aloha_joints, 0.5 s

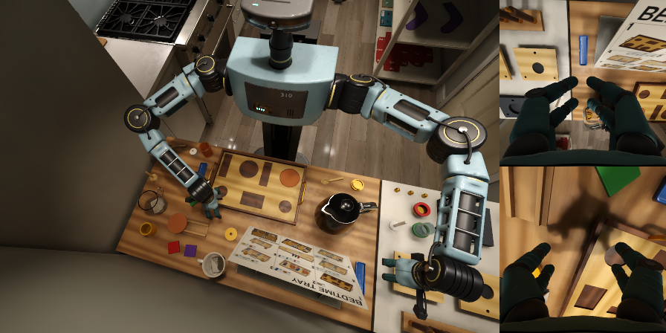R joints 82 48 -111 105 -103 65 41, 430 -193 60, -1 1 -100, -94 -33 0, 90, tips 19 -53 131, 19 53 131, -19 54 131, -19 -53 131. L joints 118 57 -122 70 -73 87 -81, 532 439 286, -1 0 -100, 2 -100 0, 11, tips 19 13 130, 19 -14 130, -19 -14 130, -19 15 130. Torso joints 763. Base. Camera 601 100 1035, -36 -18 -92, -26 96 -9
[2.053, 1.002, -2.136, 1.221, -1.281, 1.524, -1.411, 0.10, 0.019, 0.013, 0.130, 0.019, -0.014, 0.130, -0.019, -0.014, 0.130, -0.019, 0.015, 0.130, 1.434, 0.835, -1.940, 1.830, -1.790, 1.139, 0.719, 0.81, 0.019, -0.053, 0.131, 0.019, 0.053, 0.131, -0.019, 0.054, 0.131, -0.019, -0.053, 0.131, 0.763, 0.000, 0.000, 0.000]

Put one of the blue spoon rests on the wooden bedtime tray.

[1.905, 0.983, -2.141, 1.151, -1.280, 1.383, -1.454, 0.11, 0.019, 0.014, 0.131, 0.019, -0.015, 0.131, -0.019, -0.015, 0.131, -0.019, 0.015, 0.131, 1.436, 0.870, -1.906, 1.387, -1.579, 1.122, 0.052, 0.81, 0.019, -0.053, 0.131, 0.019, 0.054, 0.131, -0.019, 0.053, 0.131, -0.019, -0.054, 0.131, 0.764, 0.000, 0.000, 0.000]
